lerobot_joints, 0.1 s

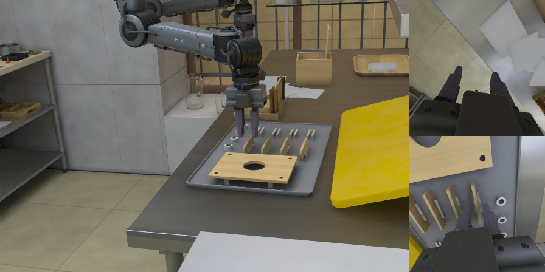R joints 5 2 32 83 31 -88 46, 368 -491 61, 0 0 -100, -94 33 0, 26. L joints 1 -1 8 100 -6 -101 20, 436 289 142, 0 1 -100, 38 -92 0, 56. Torso joints 658. Base. Camera 264 -1773 523, -1 94 -34, 100 -2 -7
{"right_j1.pos": 4.9, "right_j2.pos": 1.6, "right_j3.pos": 32.2, "right_j4.pos": 82.6, "right_j5.pos": 31.2, "right_j6.pos": -87.5, "right_j7.pos": 45.9, "right_grip.pos": 27, "left_j1.pos": 1.1, "left_j2.pos": -0.7, "left_j3.pos": 7.8, "left_j4.pos": 100.0, "left_j5.pos": -5.7, "left_j6.pos": -100.8, "left_j7.pos": 20.3, "left_grip.pos": 60, "t1.pos": 657.9, "forward.pos": 0.0, "left.pos": 0.0, "turn_left.pos": 0.0}

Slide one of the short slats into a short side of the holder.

{"right_j1.pos": 5.2, "right_j2.pos": 1.4, "right_j3.pos": 32.5, "right_j4.pos": 81.9, "right_j5.pos": 31.1, "right_j6.pos": -86.8, "right_j7.pos": 45.8, "right_grip.pos": 27, "left_j1.pos": 1.1, "left_j2.pos": -0.7, "left_j3.pos": 7.8, "left_j4.pos": 100.0, "left_j5.pos": -5.7, "left_j6.pos": -100.8, "left_j7.pos": 20.3, "left_grip.pos": 60, "t1.pos": 657.9, "forward.pos": 0.0, "left.pos": -0.1, "turn_left.pos": 0.0}
